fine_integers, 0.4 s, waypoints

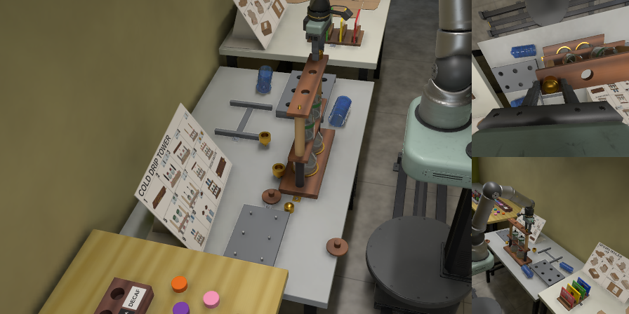R 435 -57 350, 0 0 -100, 11 99 0, 42. Camera 178 1348 1217, 28 -69 -67, -95 -30 -8
43501,-5659,35015,-1766,-31349,-17,4208

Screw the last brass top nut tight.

43495,-5537,35018,-1723,-31351,5,0
